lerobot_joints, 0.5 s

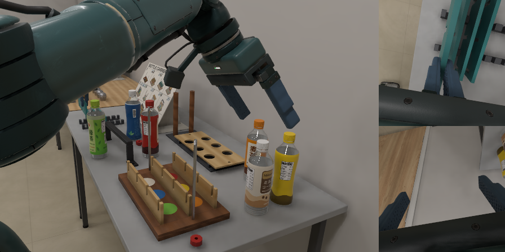R joints 107 73 -90 111 -109 84 -143, 503 -392 1117, 54 -19 -82, 5 98 -19, 110. L joints 87 76 -110 58 -93 66 76, 400 695 869, -1 26 -97, 100 0 -1, 7. Torso joints 404. Base. Camera 178 -758 1262, 44 83 -33, 89 -46 2
{"right_j1.pos": 107.5, "right_j2.pos": 73.5, "right_j3.pos": -89.9, "right_j4.pos": 111.4, "right_j5.pos": -108.6, "right_j6.pos": 84.4, "right_j7.pos": -143.1, "right_grip.pos": 100, "left_j1.pos": 87.2, "left_j2.pos": 76.1, "left_j3.pos": -110.4, "left_j4.pos": 58.0, "left_j5.pos": -93.2, "left_j6.pos": 66.1, "left_j7.pos": 75.7, "left_grip.pos": 6, "t1.pos": 404.4, "forward.pos": 0.0, "left.pos": 0.0, "turn_left.pos": 0.0}

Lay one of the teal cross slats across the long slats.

{"right_j1.pos": 107.5, "right_j2.pos": 73.5, "right_j3.pos": -89.9, "right_j4.pos": 111.4, "right_j5.pos": -108.6, "right_j6.pos": 84.4, "right_j7.pos": -143.1, "right_grip.pos": 100, "left_j1.pos": 88.0, "left_j2.pos": 76.5, "left_j3.pos": -109.9, "left_j4.pos": 58.5, "left_j5.pos": -93.9, "left_j6.pos": 67.3, "left_j7.pos": 75.7, "left_grip.pos": 0, "t1.pos": 404.4, "forward.pos": 0.2, "left.pos": 0.1, "turn_left.pos": 0.0}
